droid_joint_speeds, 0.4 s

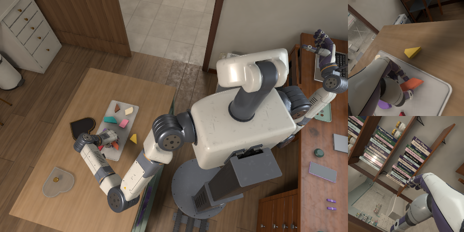R joints -5 15 75 137 77 -67 65, 347 -491 468, 87 48 9, 48 -88 3, 96, tips 15 -12 123, 21 106 124, 4 106 125, -13 107 122, -28 104 102. L joints -32 37 35 93 84 -83 -90, 267 488 22, 0 -1 -100, -49 87 -1, 9, tips 15 -30 124, 16 -64 125, 6 -44 67, -10 -40 59, -21 -40 53. Torso joints 853. Base. Camera -196 283 1164, 43 -12 -90, -26 -97 1

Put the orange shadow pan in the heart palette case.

[0.00, 0.00, 0.00, 0.00, 0.00, 0.00, 0.00, 0.00, 0.000, 0.000, 0.000, 0.000, 0.000, 0.000, 0.000, 0.000, 0.000, 0.000, 0.000, 0.000, 0.000, 0.000, 0.000, -0.07, -0.10, 0.29, 0.24, -0.10, 0.17, 0.68, 1.00, 0.000, 0.000, 0.000, 0.000, 0.000, 0.000, 0.000, 0.000, -0.008, -0.002, -0.003, -0.004, -0.001, -0.003, -0.006, 0.000, 0.000, 0.000, 0.000]
